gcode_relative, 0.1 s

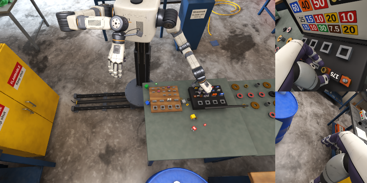R 520 19 1380, 0 0 -100, 100 0 0, 96, tips 15 -12 123, 21 106 124, 4 106 125, -13 107 122, -28 104 102. L 343 575 959, 1 0 -100, -42 -91 -1, 10, tips 15 -30 124, 15 -64 125, 7 -44 72, -10 -40 65, -22 -40 58. Base. Camera 1008 240 2019, -48 -14 -86, -22 98 -4

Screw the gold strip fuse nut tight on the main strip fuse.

T2 G91 G1 X-0.7 Y0.2 Z-0.1 A0.2 B0.0 C9.4 S9.7
T2 M100 (middle) 0.0 0.2 1.1
T2 M100 (little) 1.0 0.4 1.5
